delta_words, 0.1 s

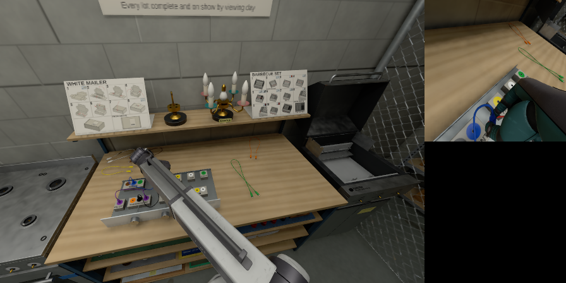R -300 721 618, -21 98 8, 89 15 42, 0, tips 15 40 122, 16 63 122, 7 34 75, -8 30 68, -17 31 60. Base. Camera 825, 0 61 79, 100 0 0

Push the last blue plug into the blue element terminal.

R left 1 near 8 tipaway 9 ccw 1 tipleft 1t500506498i501495499m500500500r499500498l501500501 B500500500
